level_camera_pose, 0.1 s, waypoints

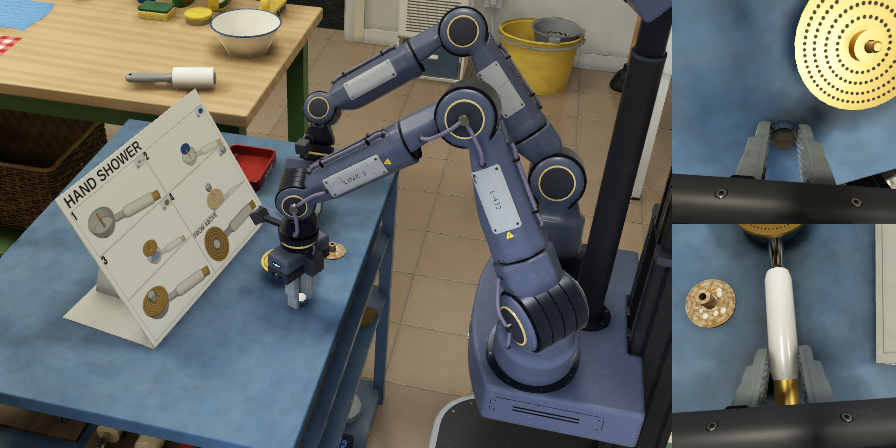R -48 1012 1408, -13 85 -51, -97 0 25, 26. L -53 1015 1174, 0 100 0, 65 0 76, 24. Base. Camera 1030, 1 59 81, 100 -1 0
R488753602487585449403500525026 L487754543500600500565500576024 B500500500

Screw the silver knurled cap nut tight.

R488753602487585449403500525000 L487746544500600500565500576000 B501500500
